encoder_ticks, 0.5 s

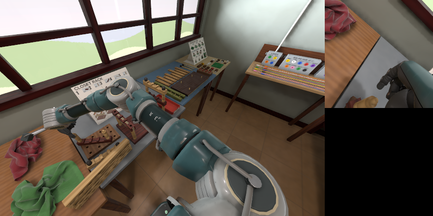R joints 92 3 -116 60 68 -48 65, 704 89 144, 1 -1 -100, 99 14 1, 29, tips 15 16 124, 15 77 125, 7 44 74, -10 40 66, -21 39 59. Torso joints 725. Base. Camera 116 -57 670, 53 -48 -70, -67 -74 0
3095,2085,733,2729,2826,1504,2791,29,15,16,124,15,77,125,7,44,74,-10,40,66,-21,39,59,725,0,0,2048

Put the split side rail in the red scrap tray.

3162,2136,786,2838,2953,1537,2535,29,15,17,124,15,77,125,7,44,74,-10,40,65,-21,39,59,724,0,0,2048
